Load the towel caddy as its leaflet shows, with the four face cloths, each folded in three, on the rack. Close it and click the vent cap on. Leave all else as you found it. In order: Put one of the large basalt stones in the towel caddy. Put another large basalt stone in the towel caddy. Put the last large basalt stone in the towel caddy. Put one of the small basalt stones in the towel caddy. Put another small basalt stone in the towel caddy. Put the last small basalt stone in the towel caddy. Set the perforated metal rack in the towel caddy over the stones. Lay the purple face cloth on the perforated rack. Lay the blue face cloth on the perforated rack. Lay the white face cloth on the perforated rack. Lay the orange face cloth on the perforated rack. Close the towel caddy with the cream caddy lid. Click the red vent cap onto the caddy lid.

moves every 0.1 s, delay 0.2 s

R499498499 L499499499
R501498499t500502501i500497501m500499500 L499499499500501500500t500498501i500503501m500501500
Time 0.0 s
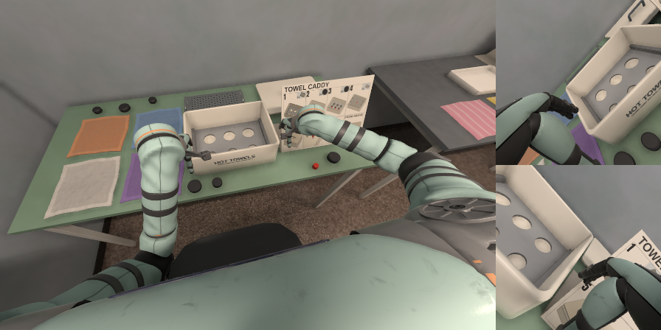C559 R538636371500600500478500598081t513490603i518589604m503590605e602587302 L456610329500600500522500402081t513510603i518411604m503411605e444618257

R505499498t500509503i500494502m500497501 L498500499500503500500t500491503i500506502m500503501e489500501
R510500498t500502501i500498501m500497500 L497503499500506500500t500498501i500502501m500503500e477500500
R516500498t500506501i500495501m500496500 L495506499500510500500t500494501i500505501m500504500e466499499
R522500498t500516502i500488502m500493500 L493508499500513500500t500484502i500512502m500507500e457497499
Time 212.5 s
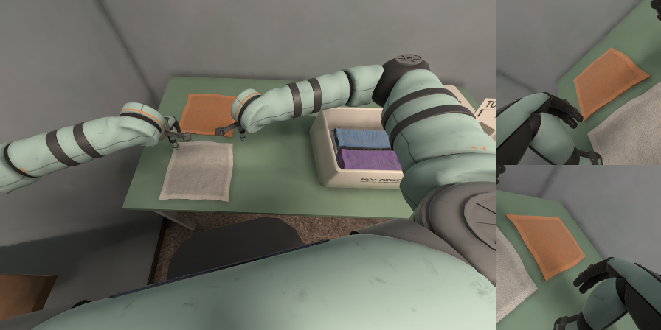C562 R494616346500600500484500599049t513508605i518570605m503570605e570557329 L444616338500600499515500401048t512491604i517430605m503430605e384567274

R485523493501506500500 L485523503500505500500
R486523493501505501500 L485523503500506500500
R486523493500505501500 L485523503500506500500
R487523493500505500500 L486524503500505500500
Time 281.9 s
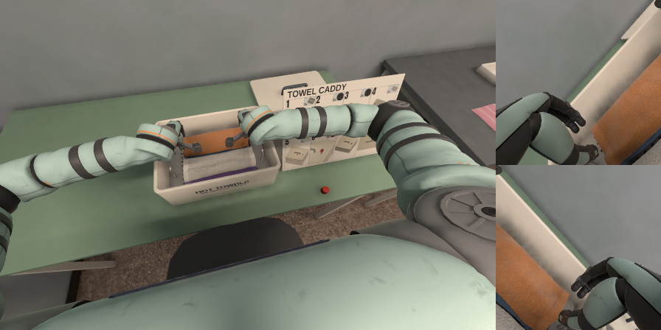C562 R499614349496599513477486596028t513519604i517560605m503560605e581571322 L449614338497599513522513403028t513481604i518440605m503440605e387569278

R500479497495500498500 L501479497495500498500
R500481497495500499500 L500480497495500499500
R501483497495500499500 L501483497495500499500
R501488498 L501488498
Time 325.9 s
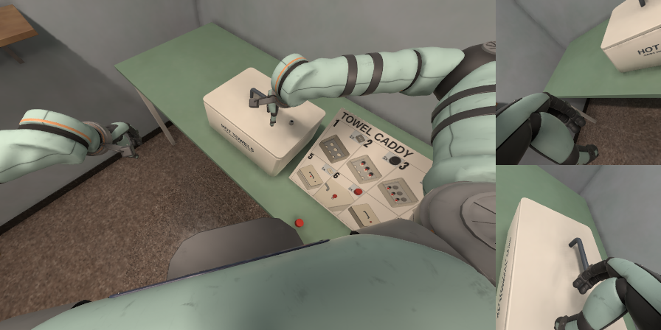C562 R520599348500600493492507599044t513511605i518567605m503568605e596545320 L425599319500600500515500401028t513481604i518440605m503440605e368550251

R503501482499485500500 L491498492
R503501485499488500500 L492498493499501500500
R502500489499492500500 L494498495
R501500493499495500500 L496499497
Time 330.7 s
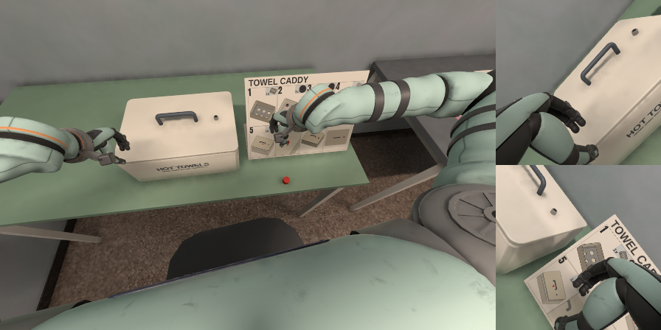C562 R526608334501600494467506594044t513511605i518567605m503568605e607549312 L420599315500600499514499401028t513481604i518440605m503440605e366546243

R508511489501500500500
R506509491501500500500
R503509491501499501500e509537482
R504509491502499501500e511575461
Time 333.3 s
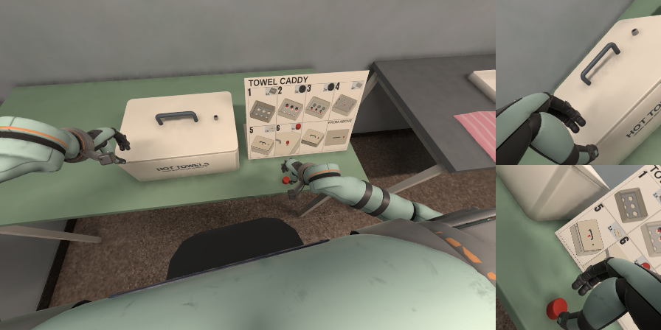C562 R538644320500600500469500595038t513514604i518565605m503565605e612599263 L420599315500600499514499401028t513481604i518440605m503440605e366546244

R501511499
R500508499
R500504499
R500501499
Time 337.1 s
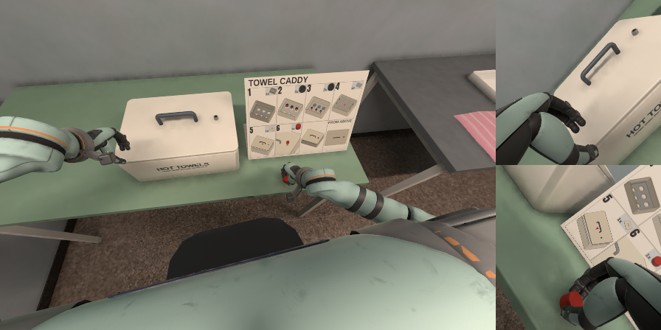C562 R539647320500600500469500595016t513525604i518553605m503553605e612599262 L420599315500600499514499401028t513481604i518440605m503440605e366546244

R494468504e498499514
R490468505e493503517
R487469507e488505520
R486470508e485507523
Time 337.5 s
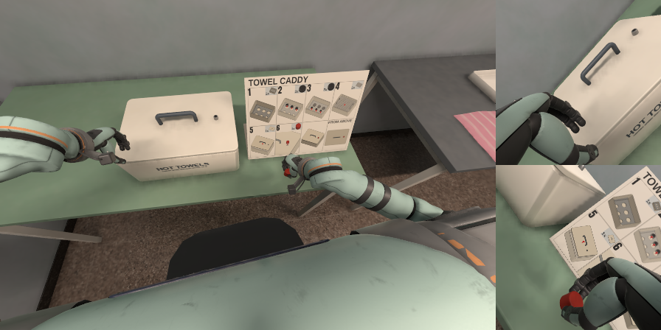C562 R536634322500600500469500595016t512525604i518553605m504553605e611599269 L420599315500600499514499401028t513481604i518440605m503440605e366546244

R486471507e483506524
R485471507501501500500e481505526
R485470508e479504528
R485471507500500500500
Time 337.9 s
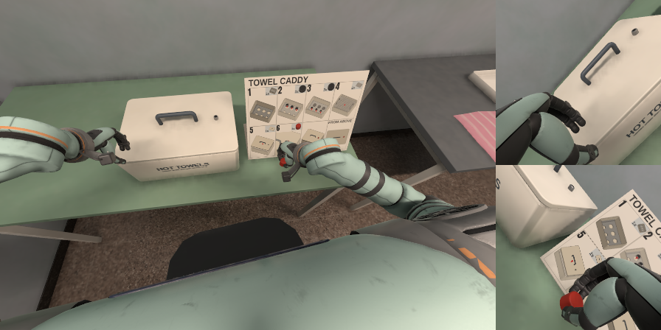C562 R529621326500600501469500595016t512525604i518553605m504553605e603601279 L420599315500600499514499401028t513481604i518440605m503440605e366546244

R485471507
R484471509t502515495
R483473510
R480477511
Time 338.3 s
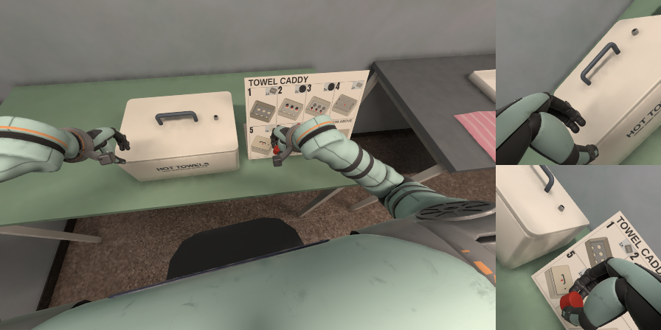C562 R522609330500600500469500595015t512525604i518553605m504553605e593601293 L420599315500600499514499401028t513481604i518440605m503440605e366546244

R477482514
R476489516
R475493517
R473496517t501517495
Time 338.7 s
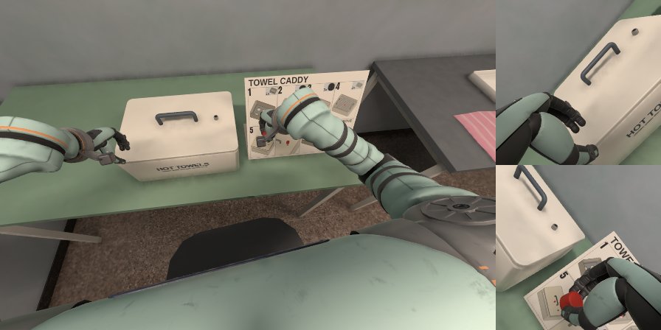C562 R512601336501600500469500595015t513525604i518553605m504553605e582597305 L420599315500600499514499401028t513481604i518440605m503440605e366546244

R473497517t501519494i499488496m500492497
R474498518t502522492i499486495m500491496
R474498518t502523491i499486494
R474498518t502524491i500484494m501489496
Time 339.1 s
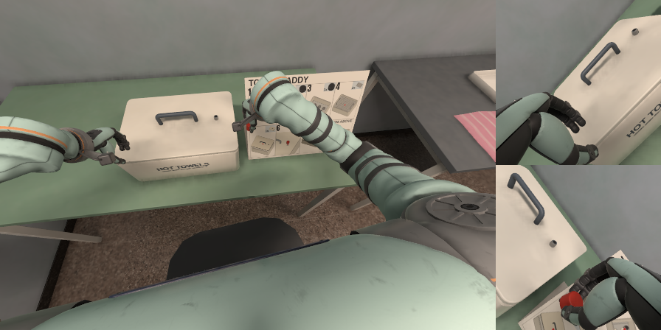C562 R500601345501600500469500595015t513525604i517553605m503553605e570595311 L420599315500600499514499401028t513481604i518440605m503440605e366546244

R474498518
R474498518
R474498518
R475498518
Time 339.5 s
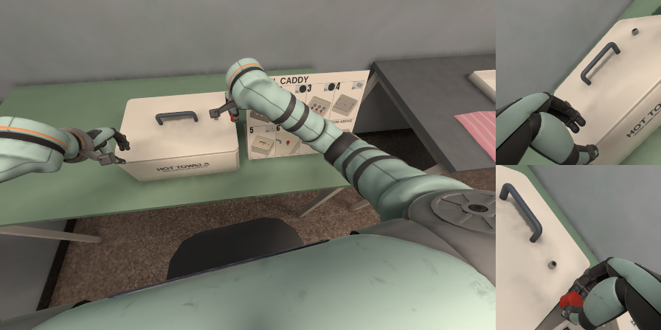C562 R488600353501600500469500595014t513525604i519551604m504552605e559591316 L420599315500600499514499401028t513481604i518440605m503440605e366546243

R475498518
R478500516
R482501513
R490503507
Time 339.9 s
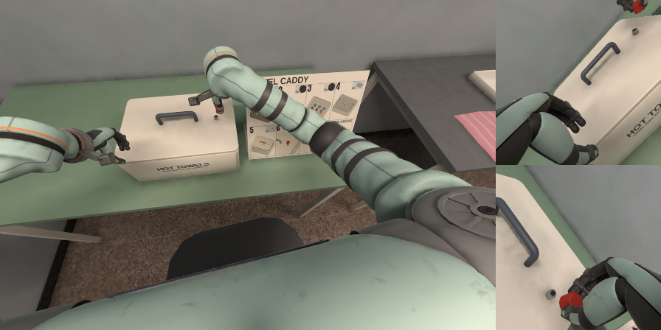C562 R477600361501600500469501595014t513525604i519551604m504552605e550586319 L420599315500600499514499401028t513481604i518440605m503440605e367546243

R498506502
Rt503522492i498489496m500491496
Rt502517495i498492497m499493497
R502499499
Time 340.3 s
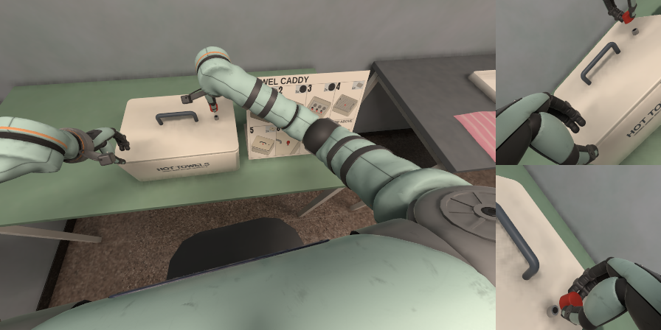C562 R474602363500600500469500595014t513525604i519551605m504552605e548585319 L420599315500600499514499401028t513481604i518440605m503440605e367546243

Ri499490497
hold
hold
R502498499
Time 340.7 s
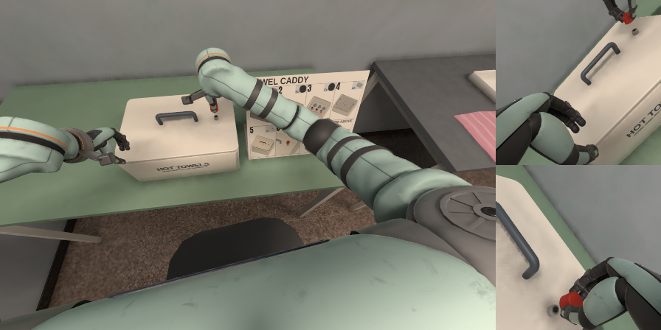C562 R474603363500600500469500595015t513525604i517552605m503552605e548585319 L420599315500600499514499401028t513481604i518440605m503440605e367546243

hold
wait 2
R502500499
R502501499
R501503499501500500500
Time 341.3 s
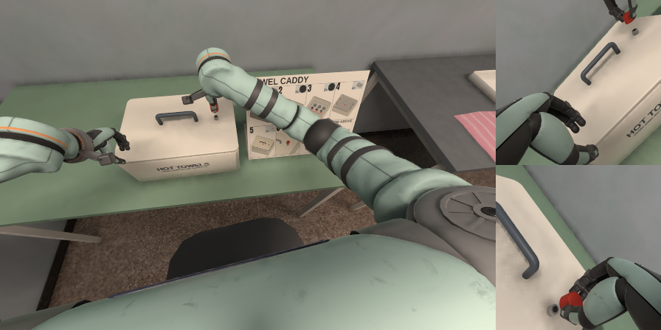C562 R474603363500600500469500595015t513524604i517552605m503552605e548585319 L420599315500600499514499401028t513481604i518440605m503440605e367546243

R501505499502500500500t500518494m501493497
R501506499502499499500
R501507499502499499500
R501507499502500500500
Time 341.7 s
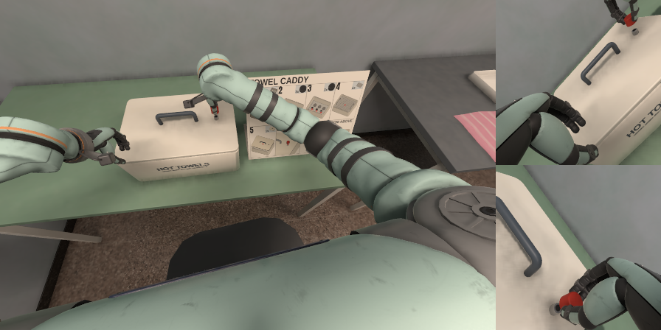C562 R474605363501600503469498595015t513525604i517552605m503552605e548586318 L420599315500600499514499401028t513481604i518440605m503440605e367546243

R501505499502500500500
R501503499
R501502499501500500500
hold
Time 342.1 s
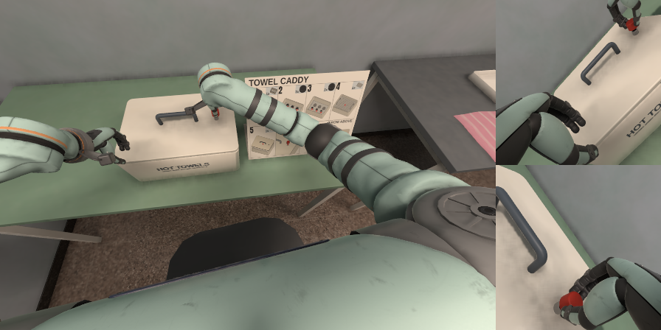C562 R474608363501600505468496595016t513524604i517553605m503553605e549588318 L420599315500600499514499401028t513481604i518440605m503440605e367546243

hold
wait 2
R501499499
R501500499
R501500499
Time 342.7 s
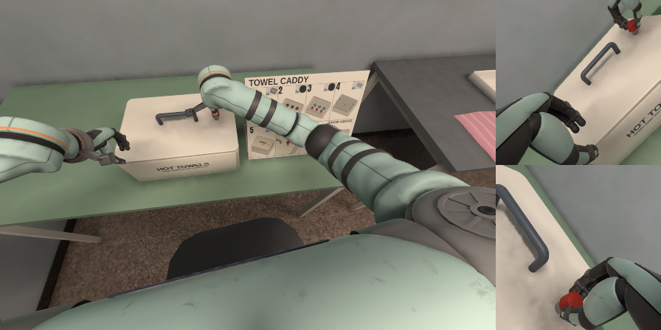C562 R474609363502600506468495595017t513523605i517553605m503553605e549588317 L420599315500600499514499401028t513481604i518440605m503440605e367546243

R501500499
R501500499
R501500499
R501500499t499519494i500489496
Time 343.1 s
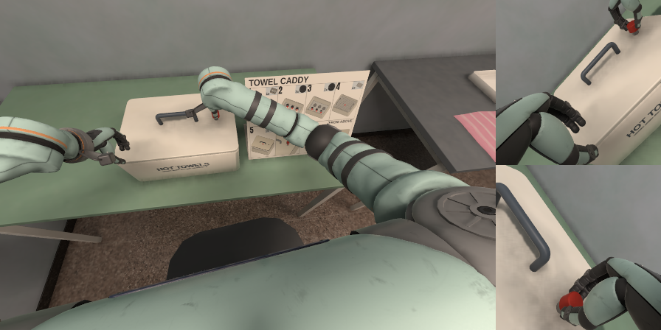C562 R474610363502600506468495595017t513523605i517553605m503553605e549588317 L420599315500600499514499401028t513481604i518440605m503440605e367546243

R501500499
R502500499
R502500499
R501500499
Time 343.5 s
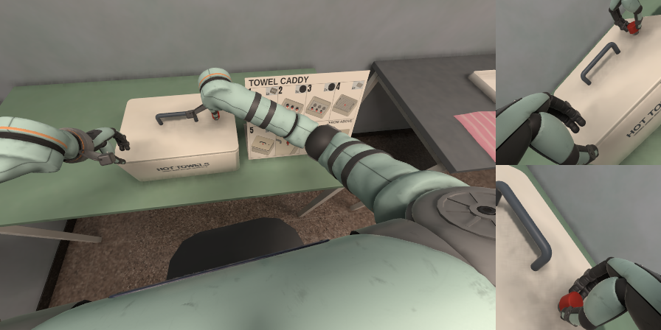C562 R474611363502600506468495595017t512523605i518552605m503553605e549589317 L420599315500600499514499401028t513481604i518440605m503440605e367546243

R501501499
hold
R502500499
R502500499
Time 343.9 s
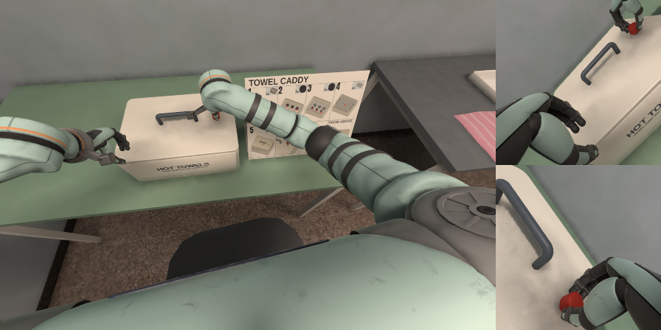C562 R474611363502600506468495595017t511523605i518552605m503554605e550589317 L420599315500600499514499401028t513481604i518440605m503440605e367546243

R501500499t502519493
R501500499
R502500499
R502501499
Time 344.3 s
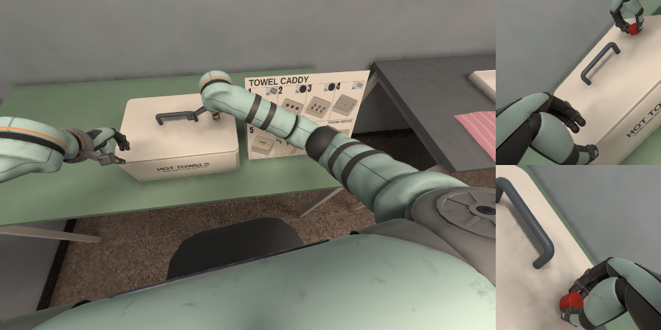C562 R474612363502600506468495595017t511523604i518552605m503554606e550589317 L420599315500600499514499401028t513481604i518440605m503440605e367546243

hold
R501500499t502521493i499488495m501490496
R501500499t502518494i499489496m501491496
R502500499
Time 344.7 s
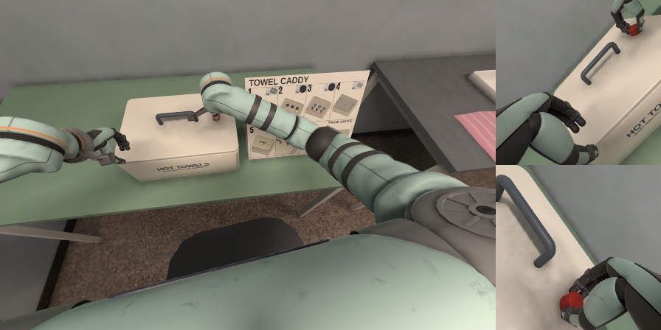C562 R474613363502600506468495595017t512524604i518553605m503554606e550589317 L420599315500600499514499401028t513481604i518440605m503440605e367546243

R502500499
Rt502521493i500488495m500490496
Rt502524492i500486495
Rt503526490i499484494m501489495
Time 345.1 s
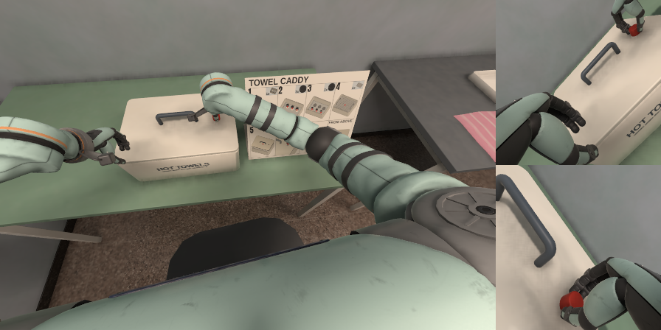C562 R474613363502600506468495595017t512524604i518552605m503553605e550589317 L420599315500600499514499401028t513481604i518440605m503440605e367546243

hold
R501502500m501488495
R501504500
R502505499
R502506499
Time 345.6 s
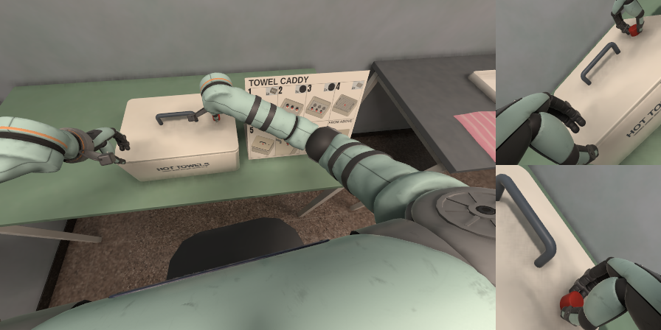C562 R474613363501600506468495595016t513524604i517552605m503553605e550589317 L420599315500600499514499401028t513481604i518440605m503440605e366546244

hold
R502507500
hold
hold
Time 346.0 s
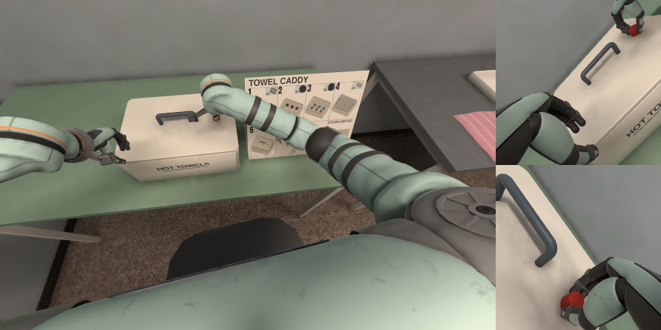C562 R474614364501600506468495595016t513524604i517553605m503553605e550590317 L420599315500600499514499401028t513481604i518440605m503440605e367546244

R502507499
hold
Rt503526490m501490496
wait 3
R501502500
R502503500
hold
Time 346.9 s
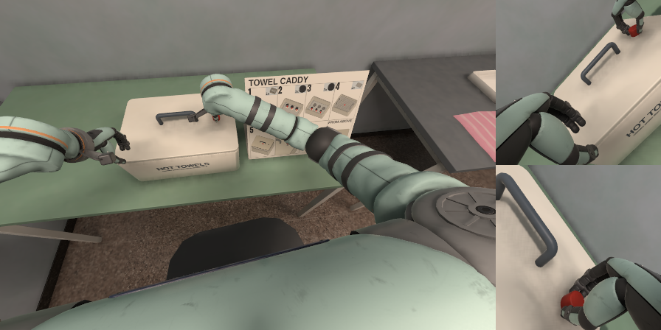C562 R473613364501600506468495595016t513524604i517553605m504554605e550589317 L420599315500600499514499401028t513481604i518440605m503440605e366546244

R502502499
R502500499
hold
R502499499
hold
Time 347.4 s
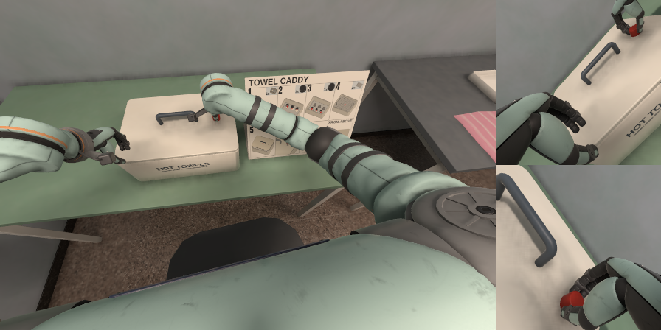C562 R474613363501600506468495595016t513524604i517553605m504554605e550590317 L420599315500600499514499401028t513481604i518440605m503440605e367546244

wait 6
R502498499
R502497499
R501496500t502523492i500486495m500490497
Rt501520493i500488496m500491497
Rt502522492i500486495
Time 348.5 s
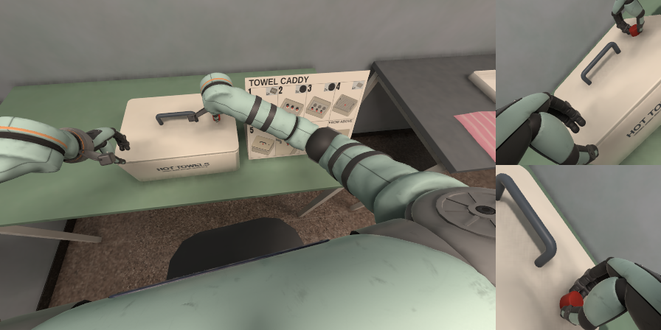C562 R474613363502600505468495595017t513524604i517553605m504554605e550589316 L420599315500600499514499401028t513481604i518440605m503440605e367546243

Rt502525490i499485494m501490496
Rt502526489m501489495
hold
Ri499484494
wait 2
R501499499
R501500499
hold
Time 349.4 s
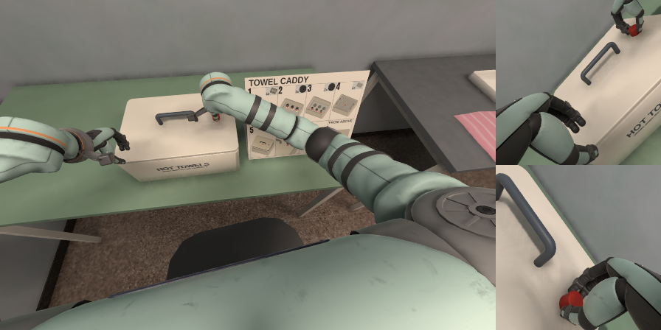C562 R474613363502600506469495595016t514524604i520552605m504553606e550589316 L420599315500600499514499401028t513481604i518440605m503440605e367546243

Rt502523492i497487495m500490496
Rt501518494i497490496m500492497
hold
Rt501519494
R502499499
hold
Rt502520493i500488496m500491496
Rt502523492i500486495m500490496
Rt502525490i499485494m500489495
Rt501517495i499490497m501493497
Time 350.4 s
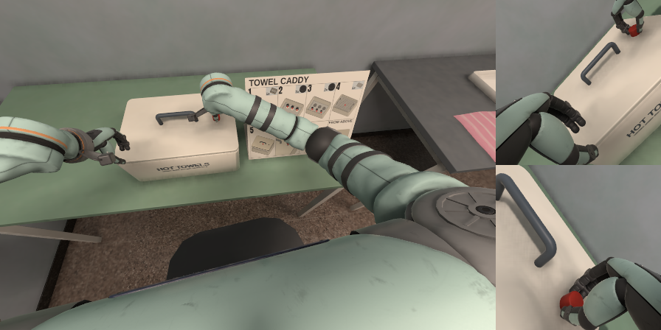C562 R474613363502600506468495595017t513524604i518553605m503554606e550590316 L420599315500600499514499401028t513481604i518440605m503440605e367546243

Rt500506499i500497499m501497499
Rt500499500i501501500m500501500
Rt500499500i500501500m500501500
Rt500498500i500502500m500502500
Rt500498500i500502500m500502500
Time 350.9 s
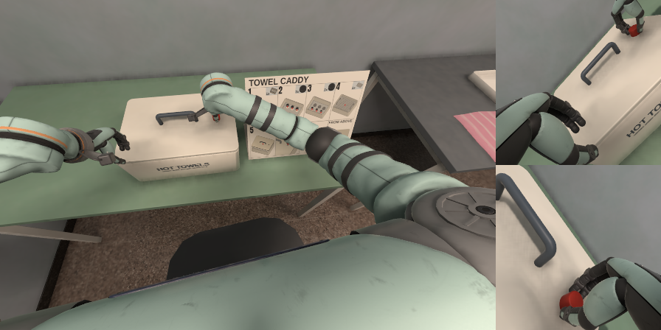C562 R474613363502600506468495595021t513522604i518555605m503556606e550590316 L420599315500600499514499401028t513481604i518440605m503440605e367546243

Rt500495500i500506500m500507500
Rt500489500i500511500m500511500
Rt500488500i500513500m500513500
hold
hold
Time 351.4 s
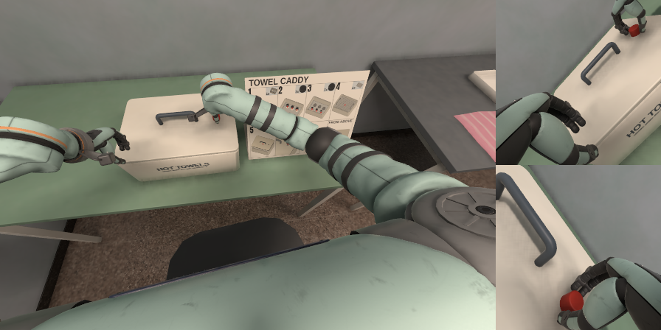C562 R474613363502600506468495595040t513513605i518565605m503566606e550590316 L420599315500600499514499401028t513481604i518440605m503440605e367546243

hold
hold
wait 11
R501495499t500495500i499505500m500504499
R501491499t500490500i499511500m500510499
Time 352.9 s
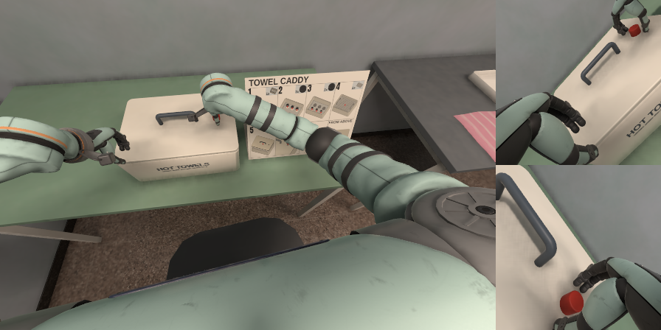C562 R474613363502600506468495595049t513508605i518570605m503570606e550590316 L420599315500600499514499401028t513481604i518440605m503440605e367546243

R501485499t500485500i500515500m500515500
R501480499t500485499i500514499m500515500
R501475498
R503472497i500504499
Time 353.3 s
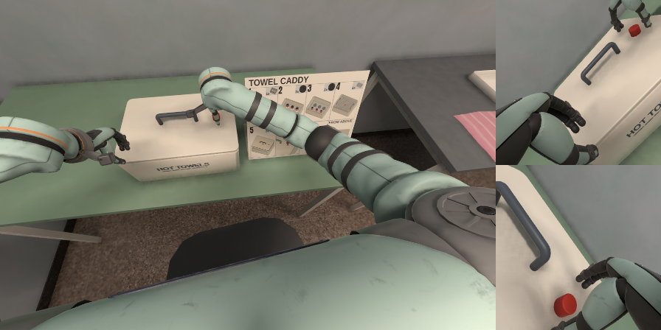C562 R474608363502600506469495595078t513494605i518585605m503585606e549588317 L420599315500600499514499401028t513481604i518440605m503440605e367546243

R507473494
R511477489499501499500
R516483485498501499500e506501500
R519490482497500500500
